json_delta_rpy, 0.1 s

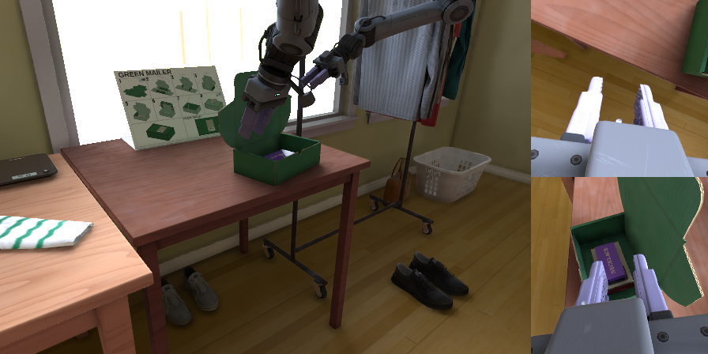R 325 -131 258, 24 83 -51, 97 -22 10, 30. L 208 289 210, 42 0 -91, 0 -100 0, 36. Base. Camera -312 896 429, 57 -72 -39, -78 -62 1

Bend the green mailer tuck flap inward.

{"right": {"position": {"x": 0.2, "y": -6.2, "z": 4.7}, "rotation": {"roll": 0.2, "pitch": 0.6, "yaw": 2.1}}}
